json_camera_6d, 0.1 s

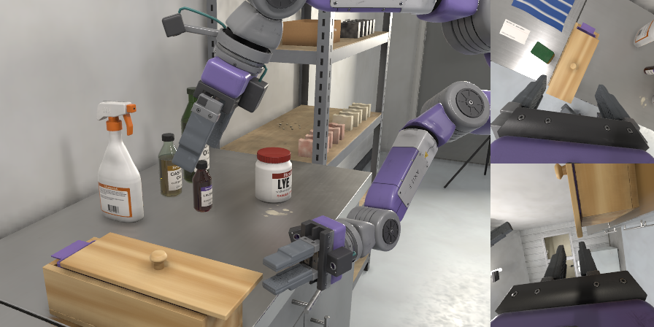R 42 154 681, -77 21 -61, 0 95 33, 26. L -61 -22 641, -41 83 38, 22 -32 92, 94. Camera 481, 0 -95 -33
{"right": {"position": [0.042, 0.154, 0.681], "rotation": [-0.640, -0.253, 0.725, -0.004, 0.945, 0.327], "gripper": 0.026}, "left": {"position": [-0.061, -0.022, 0.641], "rotation": [-0.884, -0.465, 0.049, 0.218, -0.316, 0.923], "gripper": 0.094}}

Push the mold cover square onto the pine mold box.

{"right": {"position": [0.033, 0.151, 0.682], "rotation": [-0.640, -0.253, 0.725, -0.003, 0.945, 0.327], "gripper": 0.026}, "left": {"position": [-0.061, -0.022, 0.641], "rotation": [-0.884, -0.464, 0.050, 0.219, -0.316, 0.923], "gripper": 0.094}}
